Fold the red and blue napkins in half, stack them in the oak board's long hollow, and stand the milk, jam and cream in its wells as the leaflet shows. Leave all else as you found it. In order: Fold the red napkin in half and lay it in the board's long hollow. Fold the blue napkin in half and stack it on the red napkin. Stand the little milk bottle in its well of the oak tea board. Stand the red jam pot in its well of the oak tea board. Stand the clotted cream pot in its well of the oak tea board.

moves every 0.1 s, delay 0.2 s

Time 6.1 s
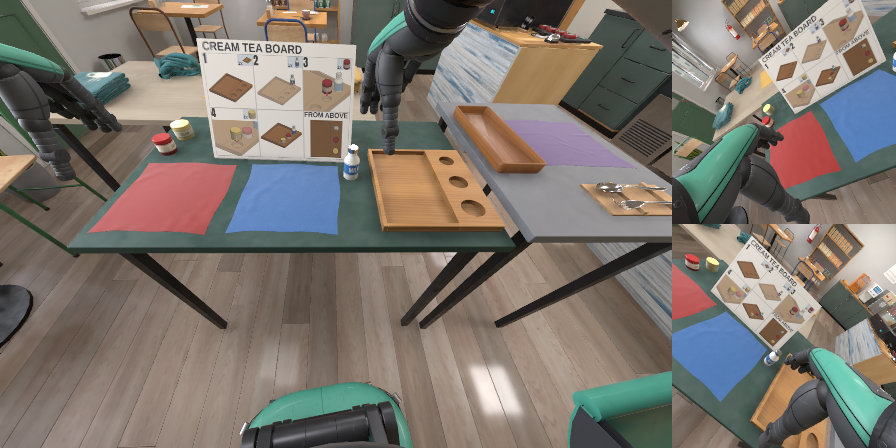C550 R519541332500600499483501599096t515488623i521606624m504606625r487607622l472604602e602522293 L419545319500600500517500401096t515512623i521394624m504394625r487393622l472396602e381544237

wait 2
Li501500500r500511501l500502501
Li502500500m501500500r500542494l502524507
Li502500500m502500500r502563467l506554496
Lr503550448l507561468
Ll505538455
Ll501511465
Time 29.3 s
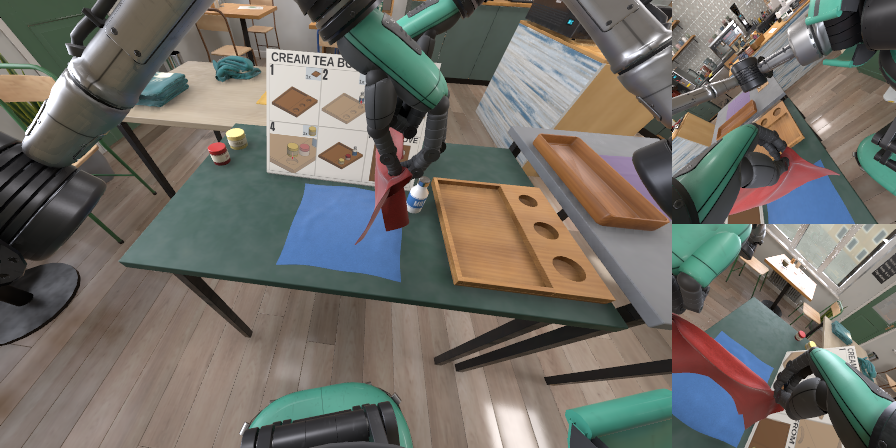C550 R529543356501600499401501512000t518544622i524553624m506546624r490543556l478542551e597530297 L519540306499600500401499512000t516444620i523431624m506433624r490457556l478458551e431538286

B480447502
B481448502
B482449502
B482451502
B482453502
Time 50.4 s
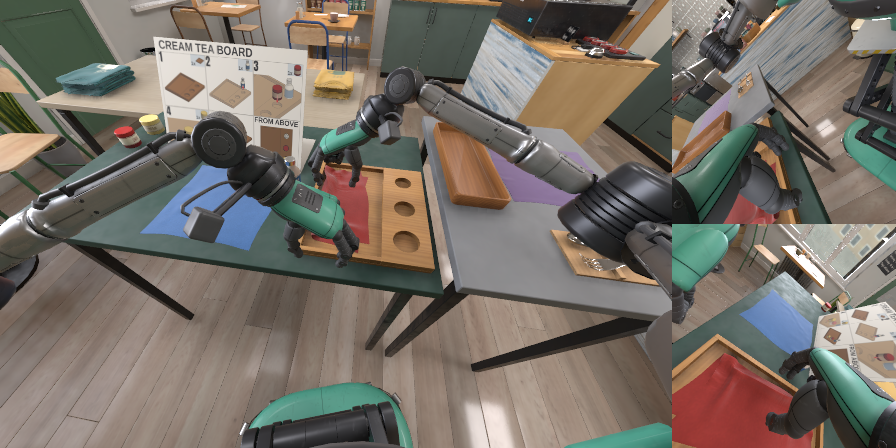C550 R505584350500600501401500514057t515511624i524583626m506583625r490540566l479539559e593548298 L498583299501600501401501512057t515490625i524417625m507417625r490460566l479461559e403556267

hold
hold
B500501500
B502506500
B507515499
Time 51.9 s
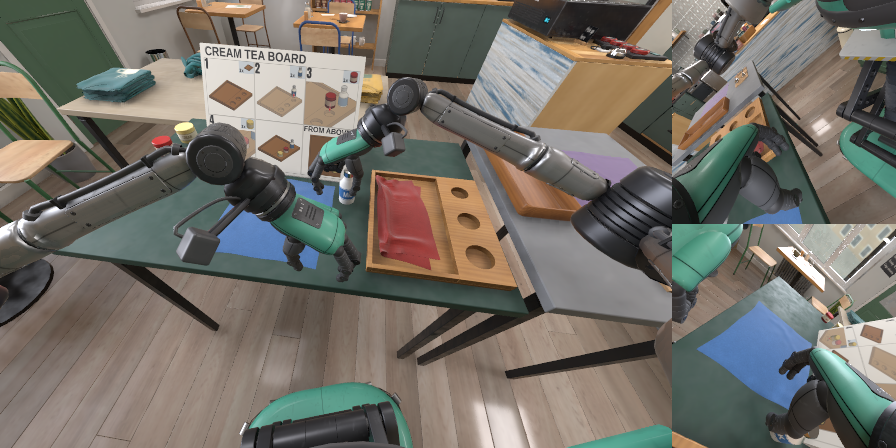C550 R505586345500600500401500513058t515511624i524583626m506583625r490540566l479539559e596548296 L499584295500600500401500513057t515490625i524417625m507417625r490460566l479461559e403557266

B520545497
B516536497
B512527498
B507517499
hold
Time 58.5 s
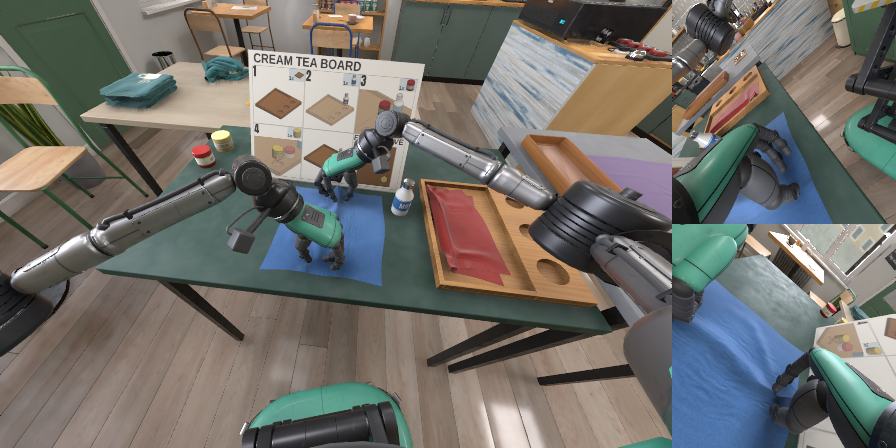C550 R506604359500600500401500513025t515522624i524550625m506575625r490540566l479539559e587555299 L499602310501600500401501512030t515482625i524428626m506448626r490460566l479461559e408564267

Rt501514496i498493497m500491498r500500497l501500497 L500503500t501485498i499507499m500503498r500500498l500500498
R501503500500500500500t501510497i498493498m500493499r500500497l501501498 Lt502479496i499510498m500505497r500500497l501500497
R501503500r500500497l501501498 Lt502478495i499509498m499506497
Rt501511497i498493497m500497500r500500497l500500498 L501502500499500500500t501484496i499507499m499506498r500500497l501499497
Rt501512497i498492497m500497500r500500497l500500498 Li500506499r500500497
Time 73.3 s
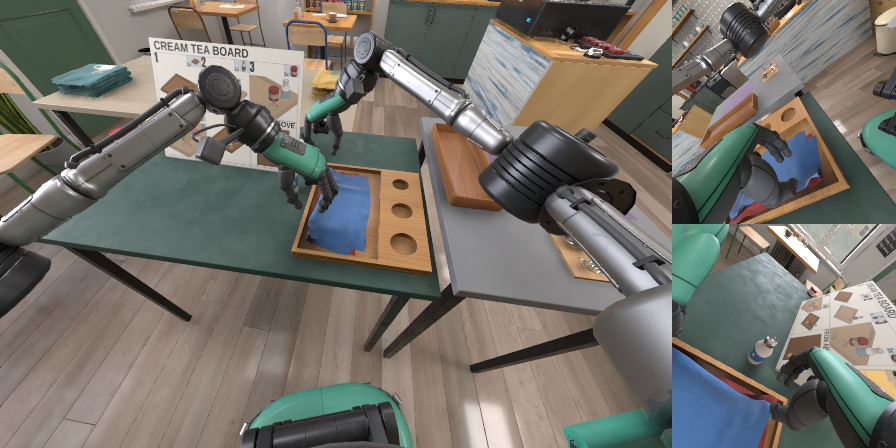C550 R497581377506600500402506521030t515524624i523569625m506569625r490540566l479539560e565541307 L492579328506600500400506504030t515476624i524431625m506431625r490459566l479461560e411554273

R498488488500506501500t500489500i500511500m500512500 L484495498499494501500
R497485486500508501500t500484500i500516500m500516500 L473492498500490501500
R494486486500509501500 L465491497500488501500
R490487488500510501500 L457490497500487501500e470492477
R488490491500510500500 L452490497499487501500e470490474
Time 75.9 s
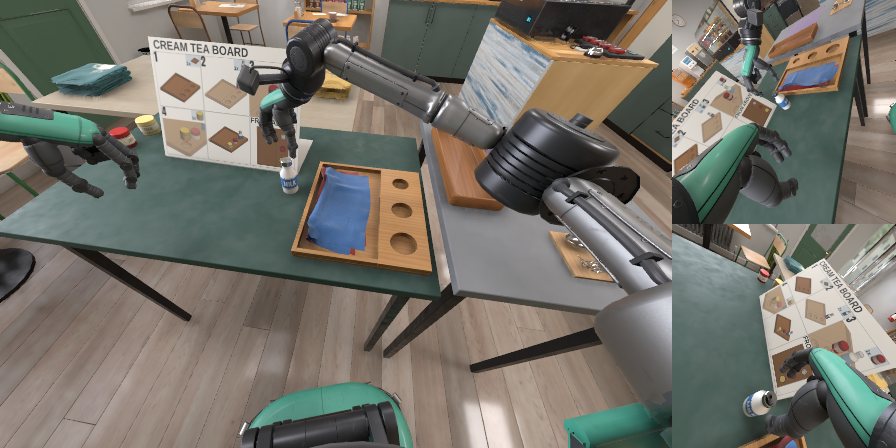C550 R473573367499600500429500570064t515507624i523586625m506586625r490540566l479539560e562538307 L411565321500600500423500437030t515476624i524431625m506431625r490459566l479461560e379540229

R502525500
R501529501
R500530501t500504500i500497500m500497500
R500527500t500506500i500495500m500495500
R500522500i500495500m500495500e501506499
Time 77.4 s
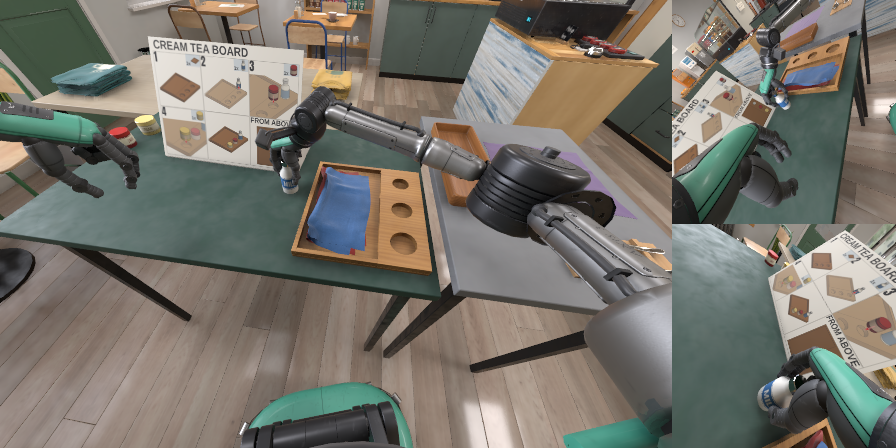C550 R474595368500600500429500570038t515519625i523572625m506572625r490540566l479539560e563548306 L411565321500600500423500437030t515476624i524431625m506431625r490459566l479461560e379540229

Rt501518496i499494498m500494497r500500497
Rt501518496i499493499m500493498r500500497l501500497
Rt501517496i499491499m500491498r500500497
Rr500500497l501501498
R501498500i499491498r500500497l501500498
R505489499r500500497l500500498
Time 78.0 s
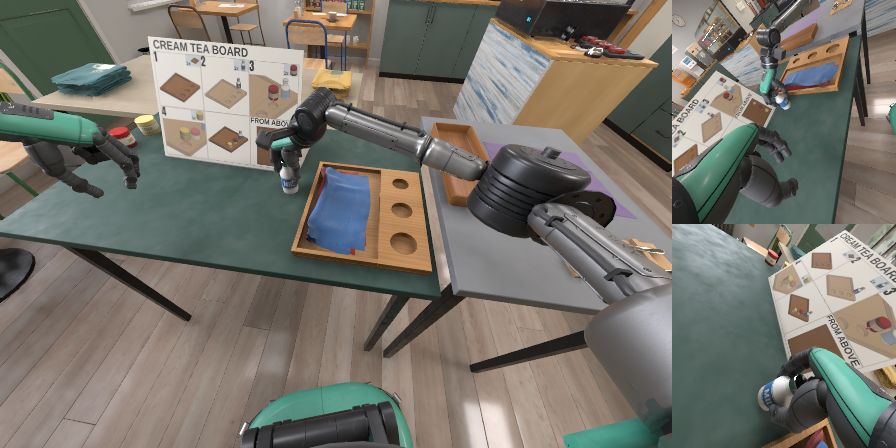C550 R474595368500600500429500570035t515521624i523571625m506571625r490540563l479539557e563548306 L411565321500600500423500437030t515476624i524431625m506431625r490459566l479461560e379540229

R510478499
R518468499t501517496r500501497l500500498
R526463499
R535465500l500501498
R542471500e533488494
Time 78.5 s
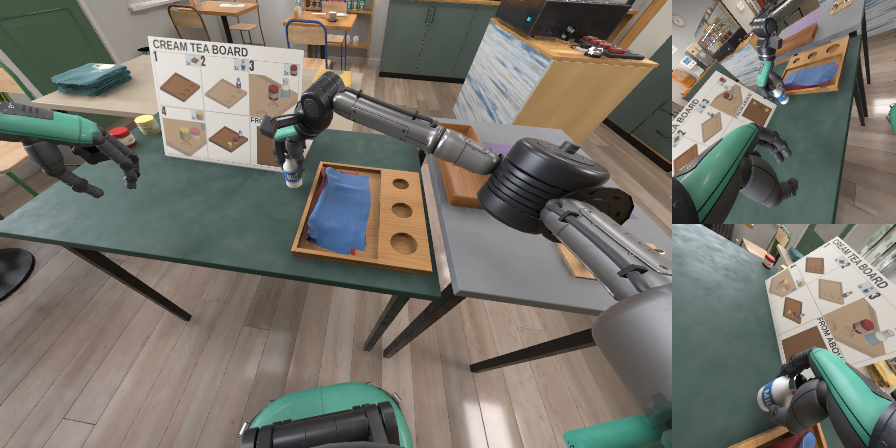C550 R479587367500600500429500570035t515521624i524571625m506571625r490540559l479540554e567545306 L411565321500600500423500437030t515476624i524431625m506431625r490459566l479461560e379540229

R548480501r499501499l500501499e536491491
R551487501e537495487
R553493501e536499485
R554497501r500502499l500501499e535500483
R554502502e533502481
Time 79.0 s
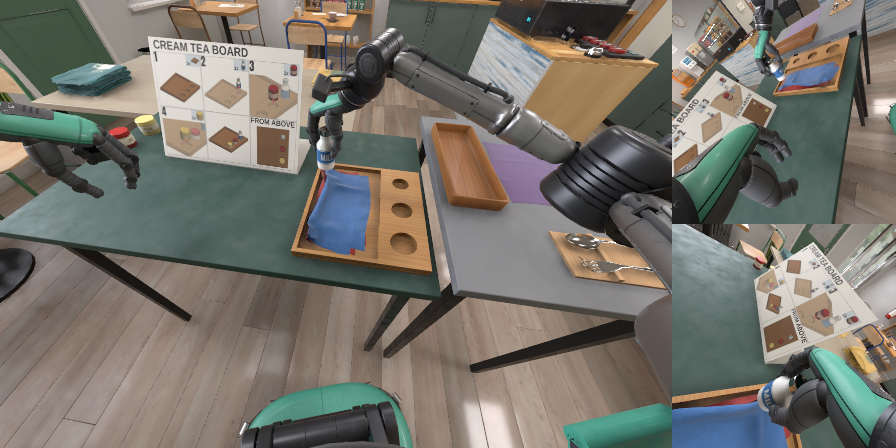C550 R501574368500600500429500570035t515521624i524571625m506571625r490541557l478541552e585540302 L411565321500600500423500437030t515476624i524431625m506431625r490459566l479461560e379540229

R552504502e531501480
R550509501
R546513501
R540515502
R533517502
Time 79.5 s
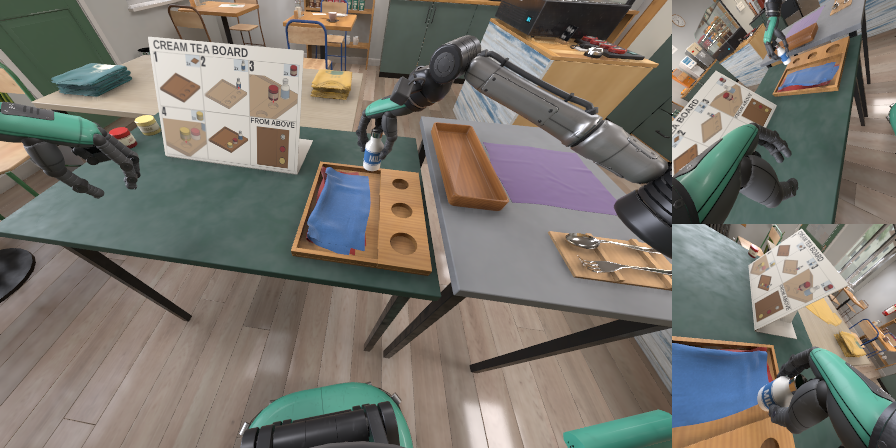C550 R530576369500600500429500570035t515521624i524571625m506571625r490543556l478542551e603541292 L411565321500600500423500437030t515476624i524431625m506431625r490459566l479461560e379540229

R525517501
R518515501
R513512501
R509508500
R504504500
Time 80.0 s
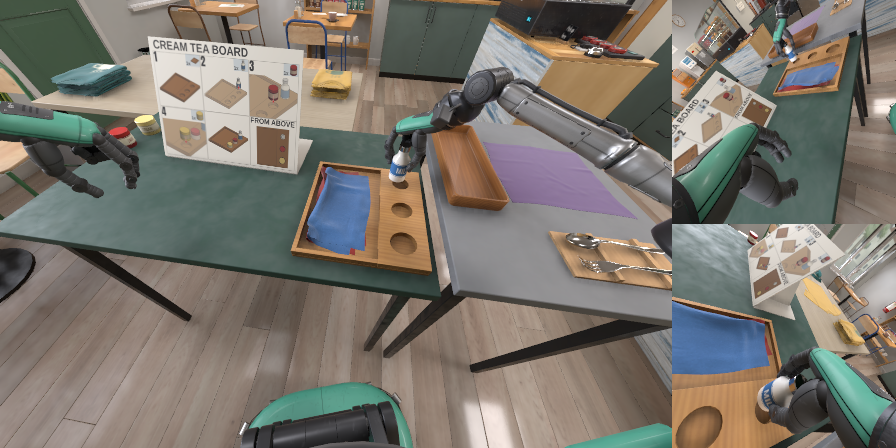C550 R546585370500600500429500570035t515521624i524571625m506571625r490543556l478542551e610543286 L411565321500600500423500437030t515476624i524431625m506431625r490459566l479461560e379540229

R501500500
hold
hold
R501500500
R502502501
R503504501
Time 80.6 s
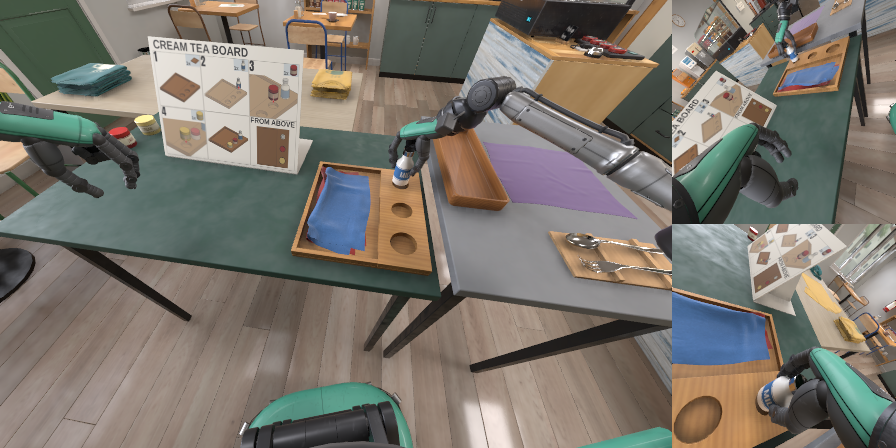C550 R549587371501600500429501570035t515521624i524571625m506571625r490543556l478542551e611544285 L411565321500600500423500437030t515476624i524431625m506431625r490459566l479461560e379540229

R502504500
R502504500
R502505500
R501505500
R500505500
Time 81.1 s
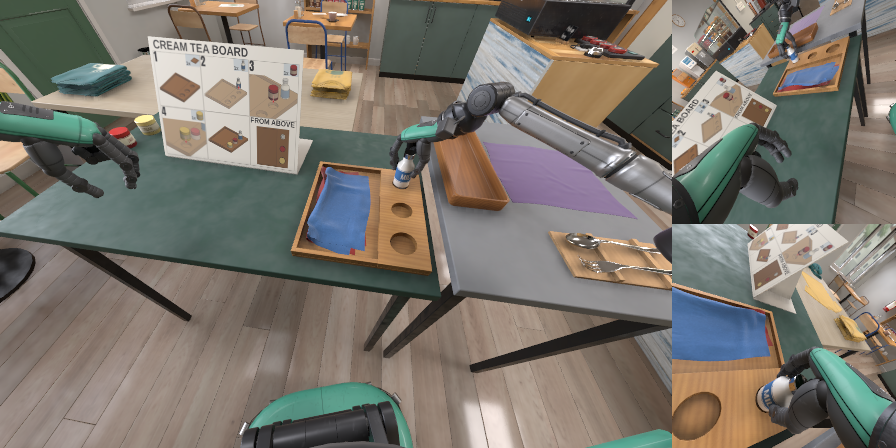C550 R550589371501600500429500570035t515521624i524571625m506571625r490543556l478542551e611545284 L411565321500600500423500437030t515476624i524431625m506431625r490459566l479461560e379540229

R500505500
R500505500
R500505500
R500505499
R500505499
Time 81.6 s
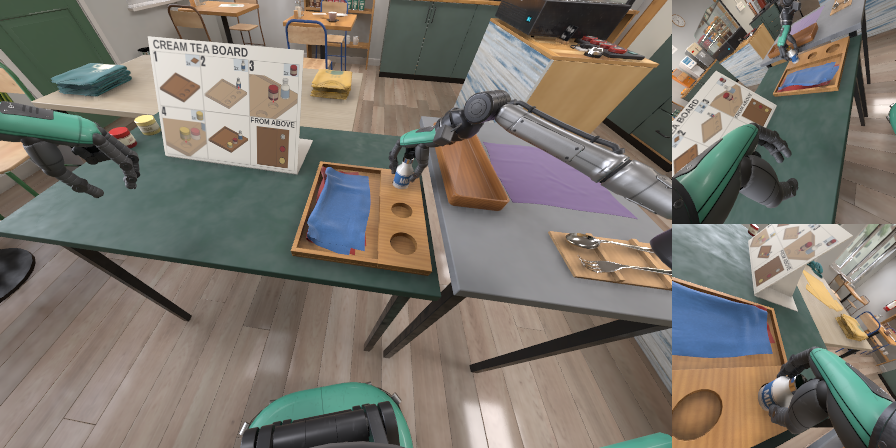C550 R550593371501600500429500570035t515521624i524571625m506571625r490543556l478542551e611546284 L411565321500600500423500437030t515476624i524431625m506431625r490459566l479461560e379540229

R500499500t502517496
hold
hold
hold
hold
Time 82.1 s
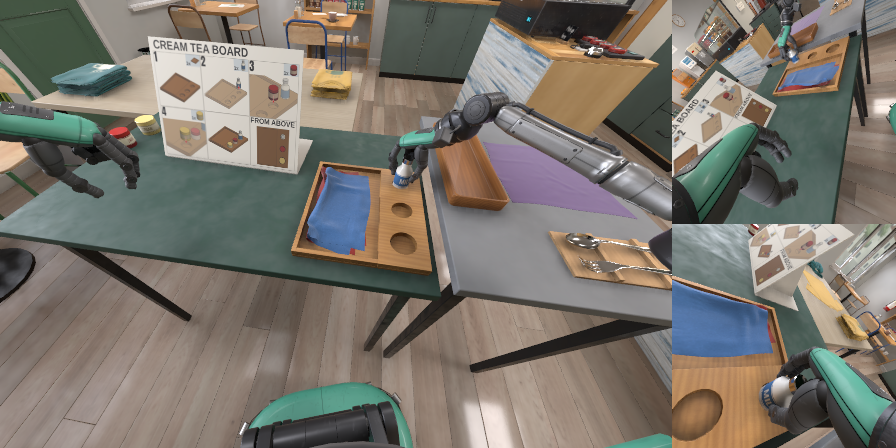C550 R550593371501600500429500570035t516521624i524570625m506571625r490543556l478542551e611546284 L411565321500600500423500437030t515476624i524431625m506431625r490459566l479461560e379540229

hold
R499500499t501516497i499493498
R499501499t500507499i500497499m500497499
Rt500499500i500501500m500501500
R501500500t500499500
Rt500499500i500502500m500502500
Rt500498500i500502500m500502500
R500500500t500497500i500504500m500504500
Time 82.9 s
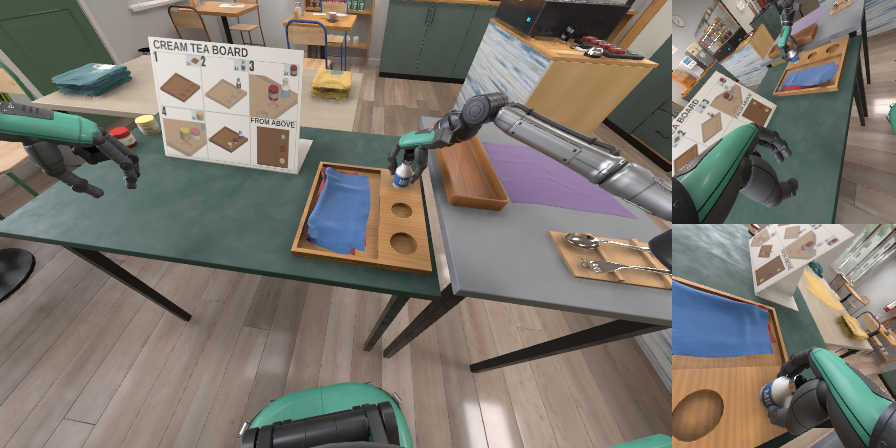C550 R550593371501600500429500570038t516519624i524572625m506572625r490543556l478542551e611546284 L411565321500600500423500437030t515476624i524431625m506431625r490459566l479461560e379540229

Rt500491500i500510500m500510500r500498504l500498504
R500498500i500510500m500510500l500499503
R500491499t499494500r500498507l501498506
R500482499i500503500m500503500r500500504l501500503
R499475499500501501500r500500504l500500503
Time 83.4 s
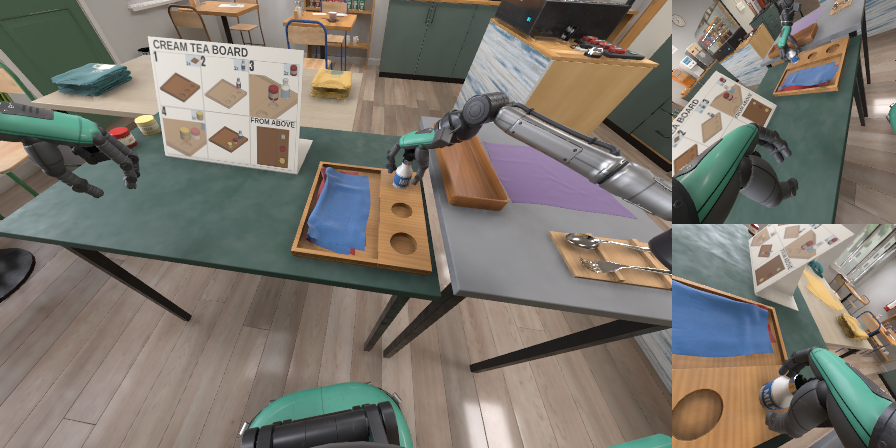C550 R550593371501600500429501570057t516510624i524582625m506583625r490541559l478541554e611546284 L411565321500600500423500437030t515476624i524431625m506431625r490459566l479461560e379540229

R498471498500504501500i500501500m500501500l500500502
R496473496500508500500t500495500i500506500m500506500r500500502
R494478495500511500500r500500502
R491483495500514500500l501500501
R488486494500516500500r500499501
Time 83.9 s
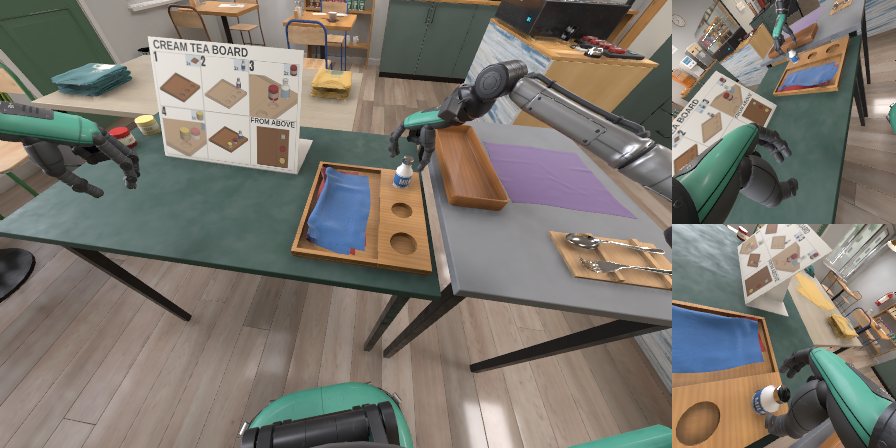C550 R549580370500600500435500576066t515506624i524587625m506587625r490541565l478540558e612543284 L411565321500600500423500437030t515476624i524431625m506431625r490459566l479461560e379540229

R485489493500516500500l500499501
R485492492500516500500
R486493491500517500500
R488495491500517500500
R490496491500516500500e496496505
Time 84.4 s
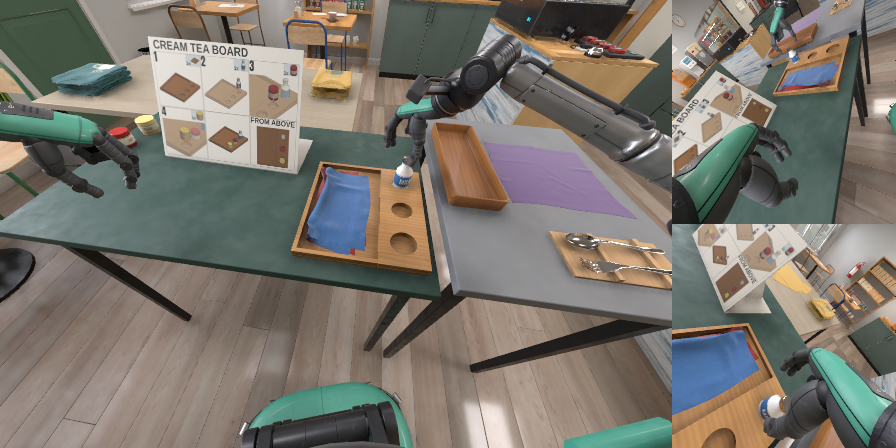C550 R542574366500600500460500592071t515504624i524590625m506590625r490540566l478539560e611541285 L411565321500600500423500437030t515476624i524431625m506431625r490459566l479461560e379540229

R491497491500514500500
R492498490500511500500
R494498490500508500500
R497498494
R499499498500501500500
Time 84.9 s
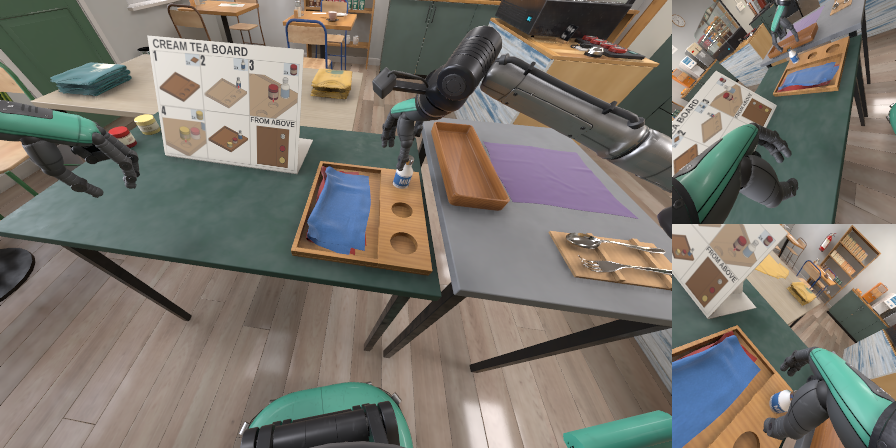C550 R537572361500600501484499599071t515504624i524590625m506590625r490540566l478539560e609539288 L411565321500600500423500437030t515476624i524431625m506431625r490459566l479461560e379540229

hold
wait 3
R500500499
R500501499
hold
R500500500
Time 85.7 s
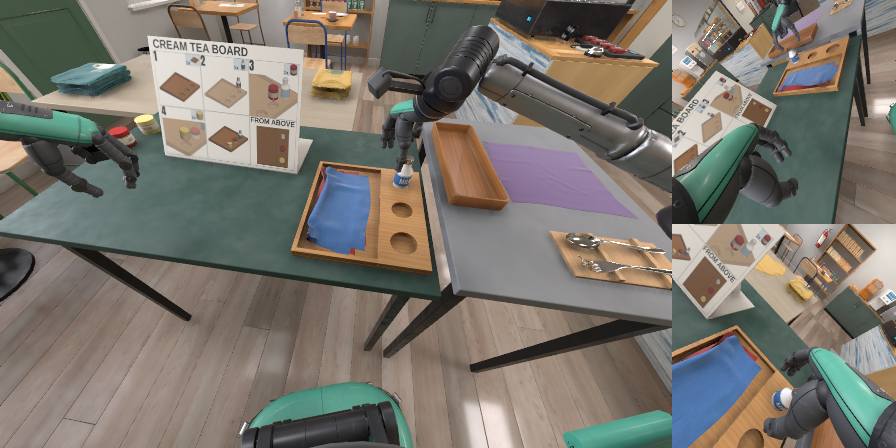C550 R536572360500600501486499599071t515504624i524590625m506590625r490540566l478539560e609539288 L411565321500600500423500437030t515476624i524431625m506431625r490459566l479461560e379540229

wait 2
B502503501
B505509504
B508517508
B512524512
B516531515
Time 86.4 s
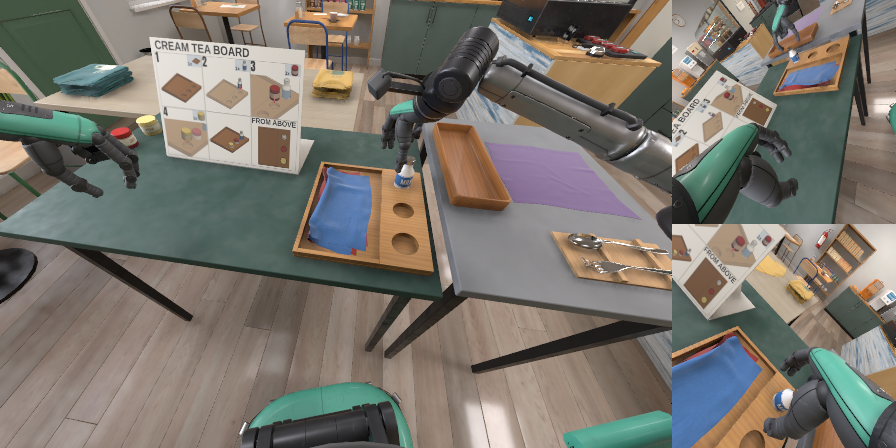C550 R536572360499600501486499599071t515504624i524590625m506590625r490540566l478539560e608540288 L411565321499600500423499437030t515476624i524431625m506431625r490459566l479461560e378540230

B519538517
B521543519
B523548522
B525553525
B528557527
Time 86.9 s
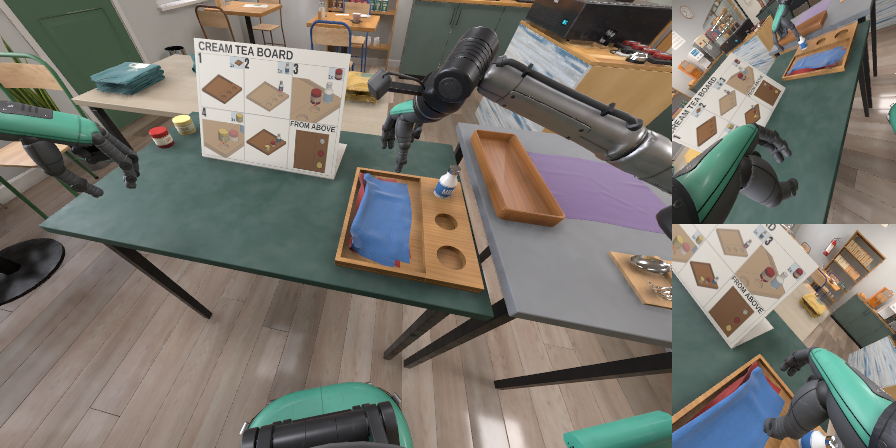C550 R536572360499600501486499599071t515504624i524590625m506590625r490540566l478539560e608540288 L411565321499600500423499437030t515476624i524431625m506431625r490459566l479461560e378540229

B529560528
B530562529
B531564529
B531565530
B531565530
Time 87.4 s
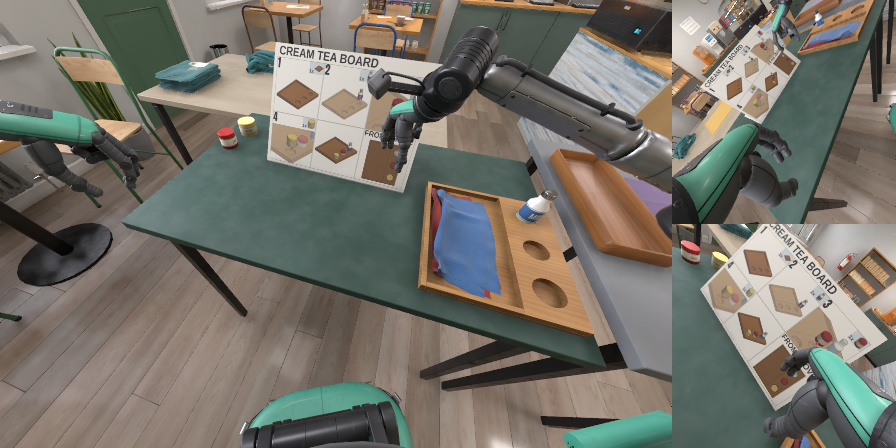C550 R536572360500600500486500599071t515504624i524590625m506590625r490540566l478539560e609540288 L411565321500600500423499437030t515476624i524431625m506431625r490459566l479461560e379540229

B530563530
R500499499 B530561528
B528558527
B527555525
B524550524
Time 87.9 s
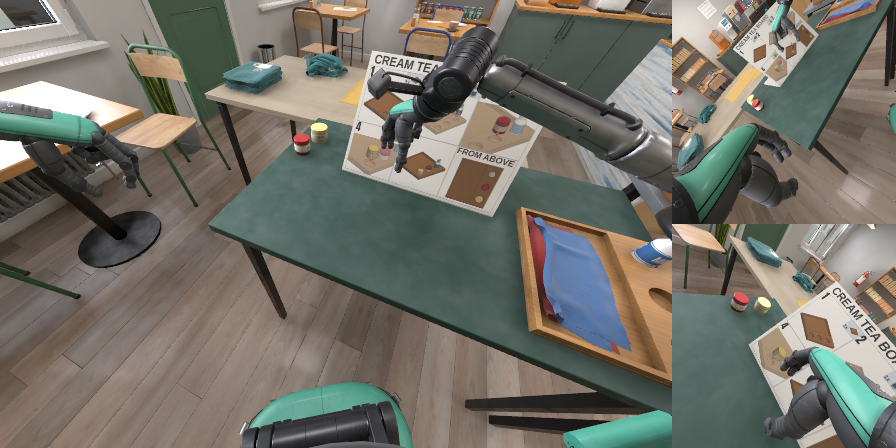C550 R536572360500600500486500599071t515504624i524590625m506590625r490540566l478539560e609539288 L411565321500600500423500437030t515476624i524431625m506431625r490459566l479461560e379540229

B522545521
B519540519
B517534516
B514527513
B510519509
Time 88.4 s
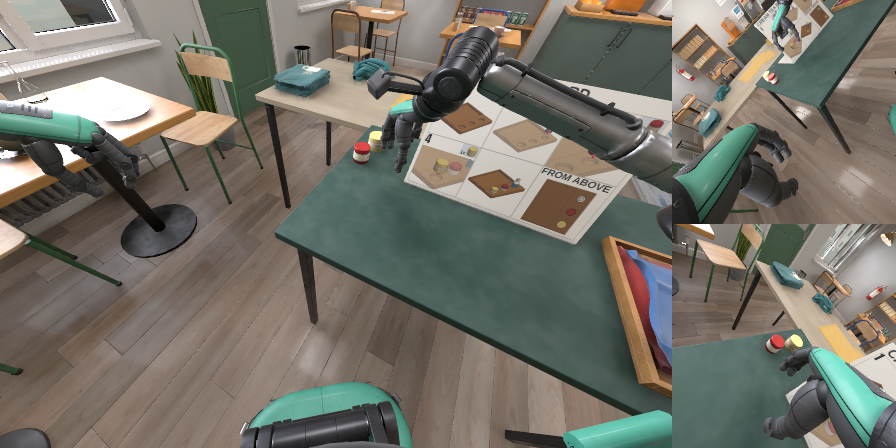C550 R536572360500600500486500599071t515504624i524590625m506590625r490540566l478539560e609539288 L411565321500600500423500437030t515476624i524431625m506431625r490459566l479461560e379540229

B506512505
B503506502
hold
hold
hold
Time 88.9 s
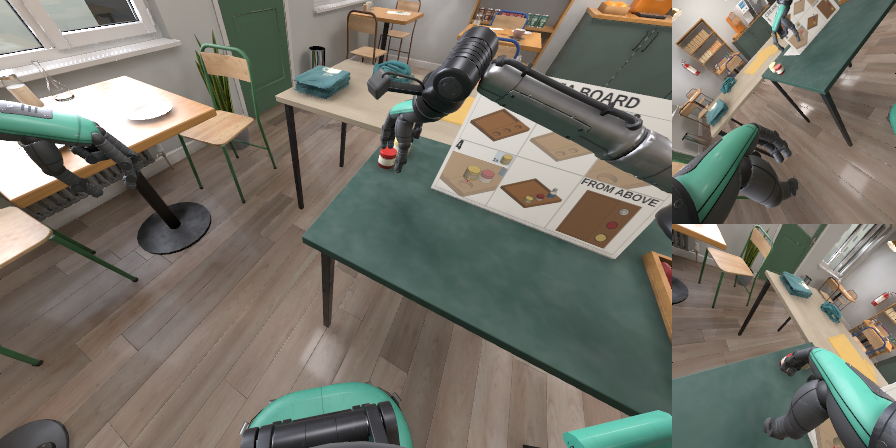C550 R536572360500600500486499599071t515504624i524590625m506590625r490540566l478539560e609539288 L411565321500600500423500437030t515476624i524431625m506431625r490459566l479461560e379540229

hold
hold
R502501512
R505504526
R507508538
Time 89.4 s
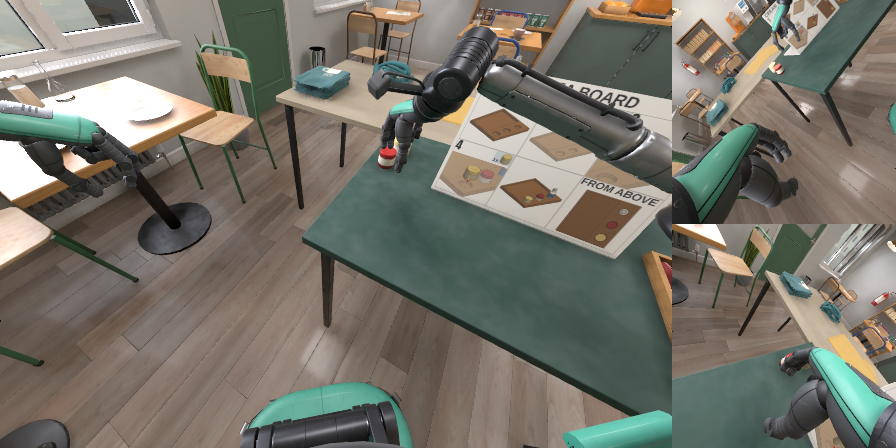C550 R536572360500600501486499599071t515504624i524590625m506590625r490540566l478539560e609540288 L411565321500600500423500437030t515476624i524431625m506431625r490459566l479461560e379540229

R508511545500500500500
R509513548
R509514547
R508515543e476501515
R507514538501500500500
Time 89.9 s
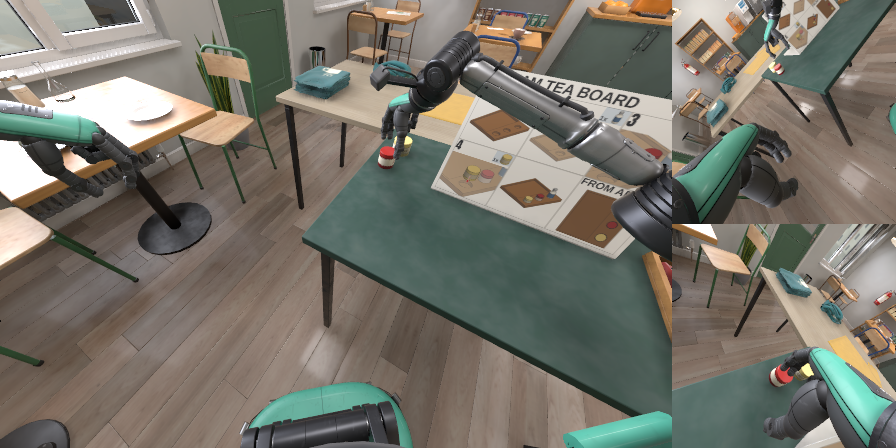C550 R540577380500600500486500599071t515504624i524590625m506590625r490540566l478539560e600542294 L411565321500600500423500437030t515476624i524431625m506431625r490459566l479461560e379540229

R506511529
R504509520
R502505510501500500500
hold
hold
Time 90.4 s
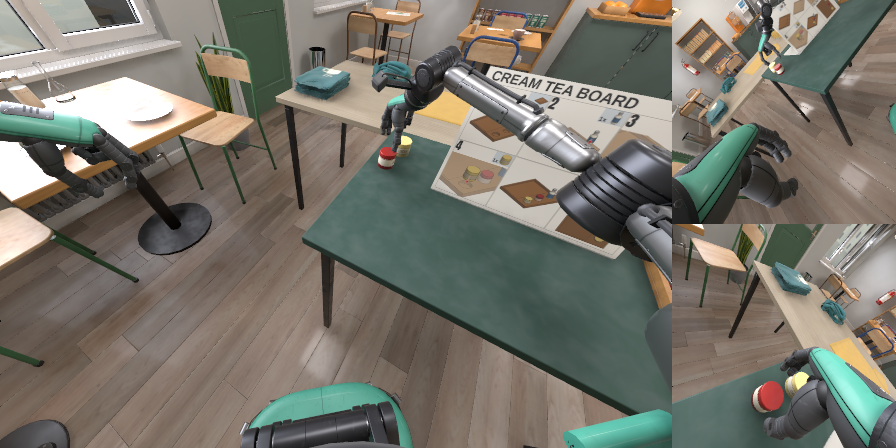C550 R543584398500600500486500599071t515504624i524590625m506590625r490540566l478539560e589543301 L411565321500600500423500437030t515476624i524431625m506431625r490459566l479461560e379540229

hold
R500500500
R500501500
R501505500
R503510500
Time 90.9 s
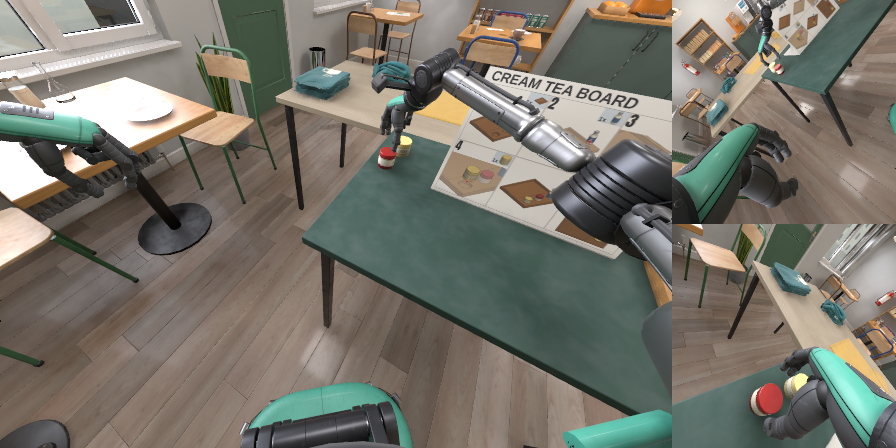C550 R543585399500600500486500599071t515504624i524590625m506590625r490540566l478539560e588543301 L411565321500600500423500437030t515476624i524431625m506431625r490459566l479461560e379540229

R503517500
R502522500t500503500i500497500m500497500
R501523500t500505500i500494500m500495500
R500519500t500505500m500495500
R500513500t500505500i500494500m500495500
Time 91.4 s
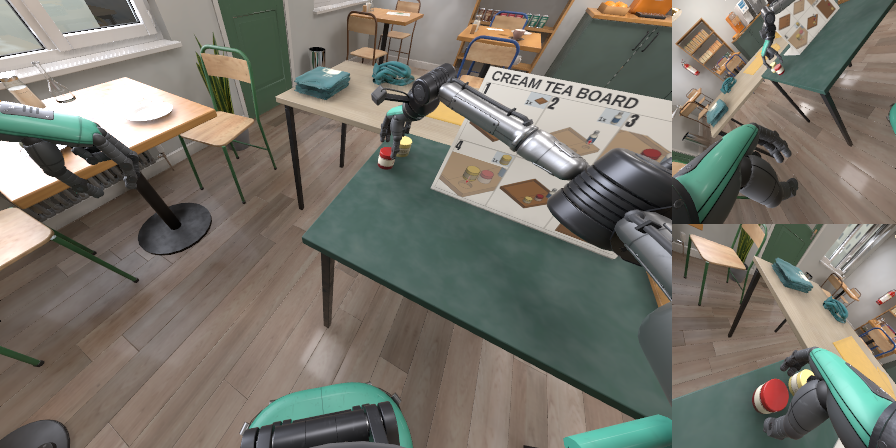C550 R544592399500600500486500599070t515504624i524589625m506589625r490540566l478539560e588546300 L411565321500600500423500437030t515476624i524431625m506431625r490459566l479461560e379540229

R500507500t500504500i500495500m500495500
R500504500t500504500i500495500m500495500
R500502500t500504500i500495500m500495500
R500501500t500504500i500495500m500495500
Rt500504500i500495500m500495500
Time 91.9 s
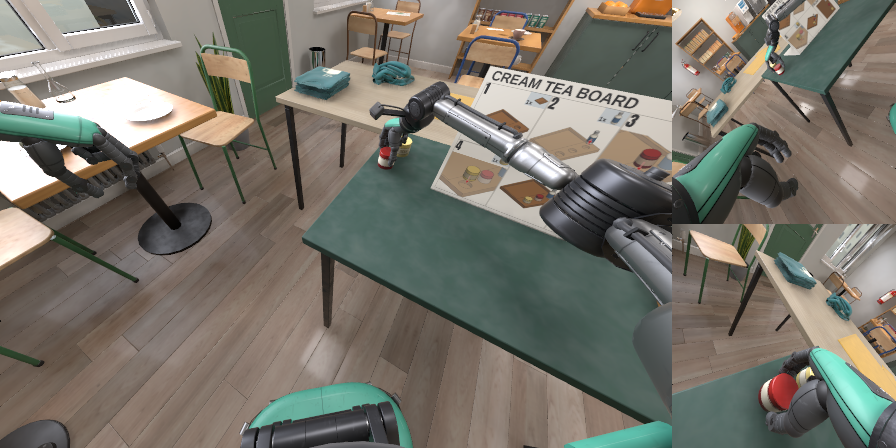C550 R544598399500600500486500599054t515512624i524580625m506581625r490540566l478539560e588548300 L411565321500600500423500437030t515476624i524431625m506431625r490459566l479461560e379540229

R500500499t500504500i500495500m500495500
Rt500504500i500501500m500495500
Ri500499500m500498500
Rt501511498i499496499m500496498r500501498l501501498
Rt501517497i499492499m500493497r500500497
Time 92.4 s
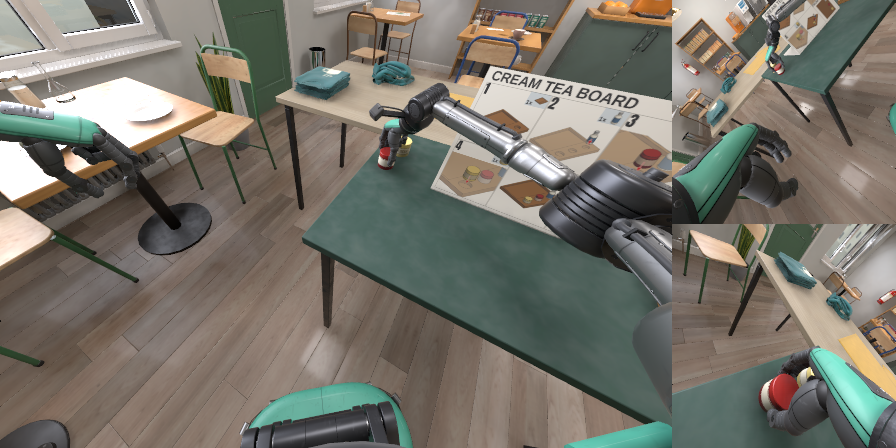C550 R544599399500600500486500599045t515515625i524575625m506575626r490540566l478539560e588549300 L411565321500600500423500437030t515476624i524431625m506431625r490459566l479461560e379540229

Rt501517497i499492499r500500497l501501497
Rt500518497i499491499m500490498r500500497
Rr500500497l500500498
R500498499r500500497l500500498
R501491493500501500500t501518497r500500497l500500498
R503482485500502500500
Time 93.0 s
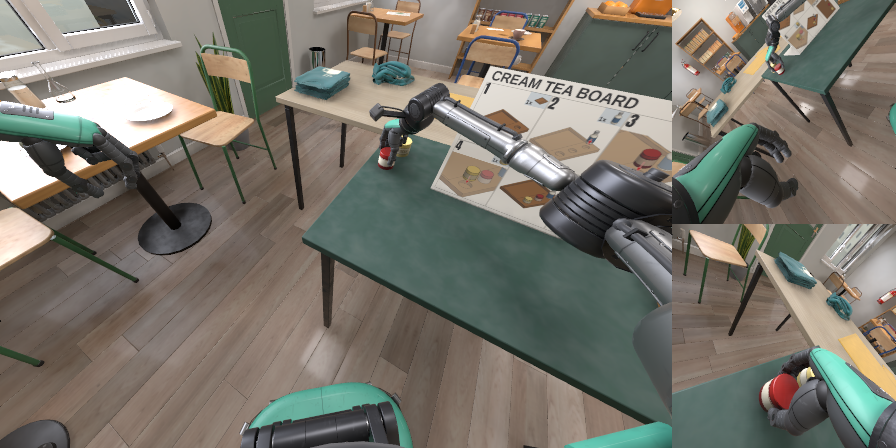C550 R544599399500600500486500599042t515517624i524574625m507574625r490540561l479540556e588549300 L411565321500600500423500437030t515476624i524431625m506431625r490459566l479461560e379540229

R507474474500503500500r500501497l500501498e527489488
R509471464500504500500
R510473456499505500500
R510474452499505500500r499501499l500501498
R510477452499504500500
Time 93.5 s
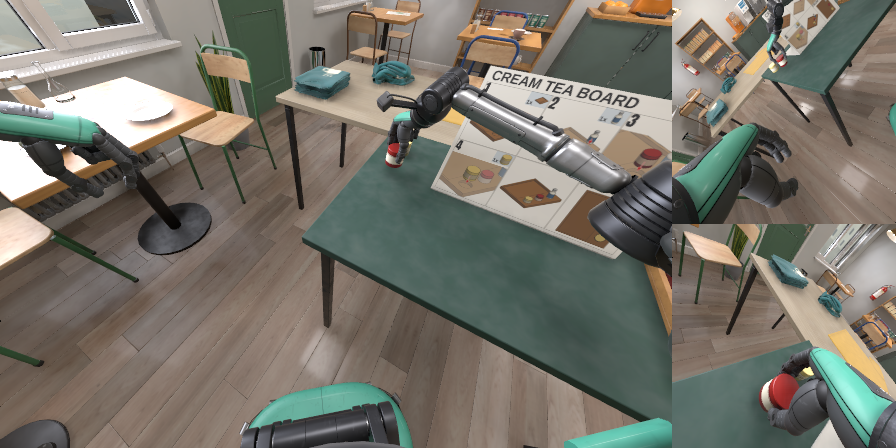C550 R547588386500600501491499600042t515517624i524574626m507574626r490541557l479541553e599545295 L411565321500600500423500437030t515476624i524431625m506431625r490459566l479461560e379540229

R510480454499504500500
R509485461499504500500m499491497r500501499
R507490470499503500500
R503495483
R501498494499501500500
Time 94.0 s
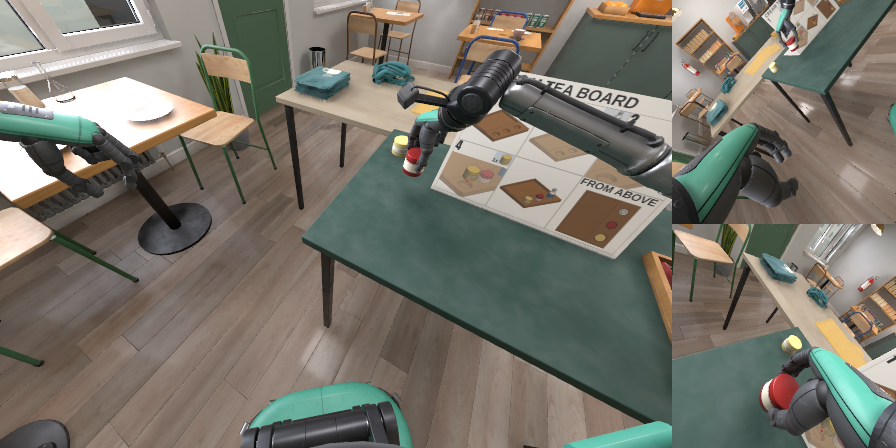C550 R552577364500600501499499600042t515517624i523574626m506574625r490542556l478542551e614541282 L411565321500600500423500437030t515476624i524431625m506431625r490459566l479461560e379540229

R500499500
hold
hold
B500500495
B500499487
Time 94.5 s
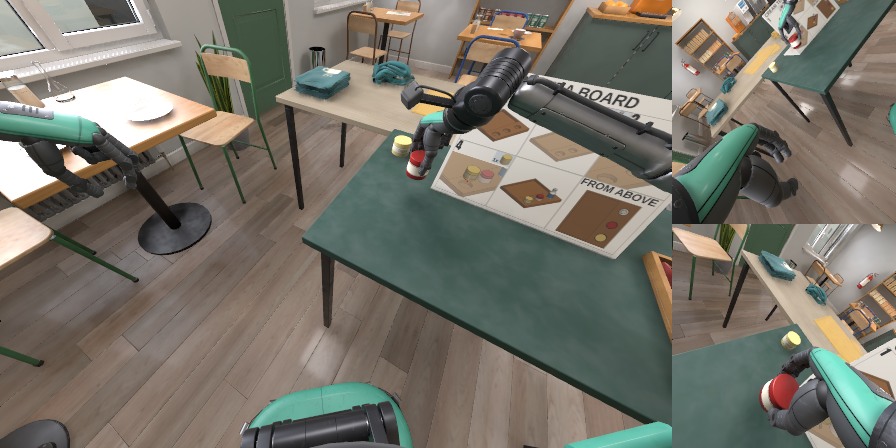C550 R553576361500600500500500600042t515517624i523573626m506574625r490542556l478542551e616541280 L411565321500600500423500437030t515476624i524431625m506431625r490459566l479461560e379540229

B500499477
B500499468
B500499460
B500499452
B500499444
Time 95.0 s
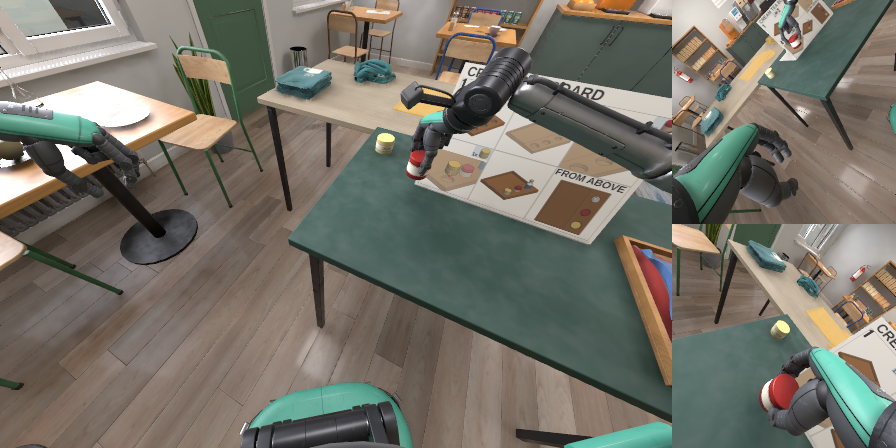C550 R553576361500600500500500600042t515517624i523573626m506574625r490542556l478542551e615541282 L411565321500600500423500437030t515476624i524431625m506431625r490459566l479461560e378540227

B500498437
B500498432
B500498427
B500498422
B500497420
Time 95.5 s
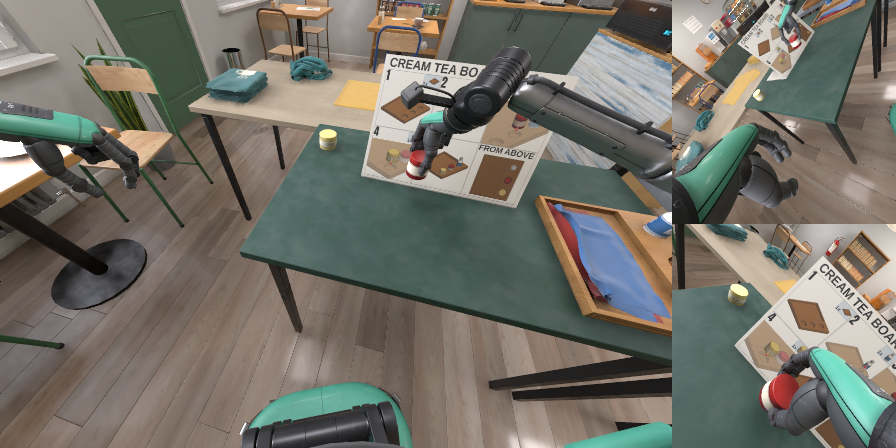C550 R553576361500600500500500600042t515517624i523573626m506574625r490542556l478542551e614540283 L411565321500600500423500437030t515476624i524431625m506431625r490459566l479461560e378540226

B500497419
B500498418
B500498418
B500498420
B500498423
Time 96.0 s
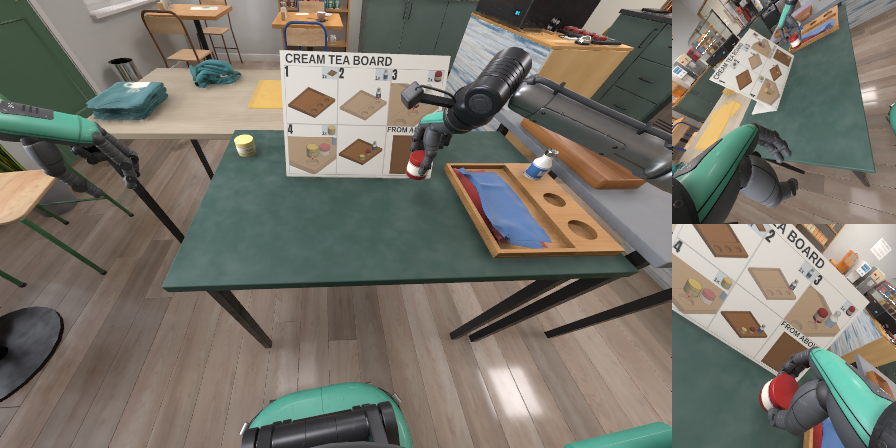C550 R553576361500600500500500600042t515517624i523573626m506574625r490542556l478542551e613540283 L411565321500600500423499437030t515476624i524431625m506431625r490459566l479461560e378540225

B500498427
B500498432
B500498438
B500498444
B500499452
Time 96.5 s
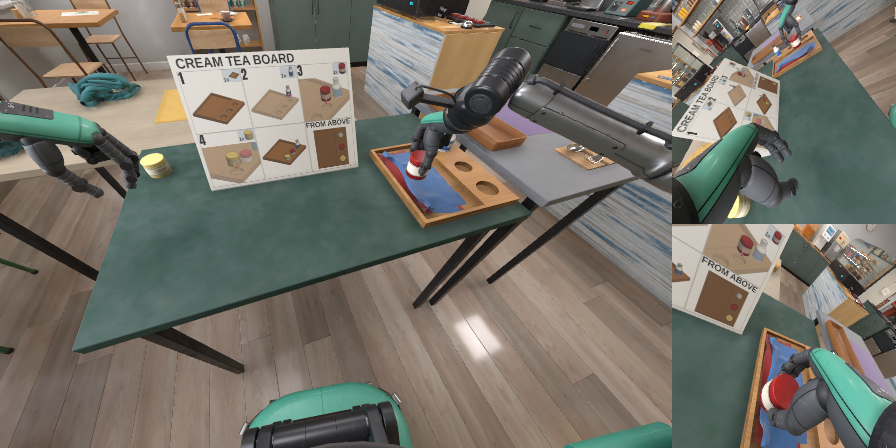C550 R553576361500600500500500600042t515517624i523573626m506574625r490542556l478542551e614540282 L411565321500600500423499437030t515476624i524431625m506431625r490459566l479461560e378540226

B500499460
B500499469
B500499478
B500500487
hold
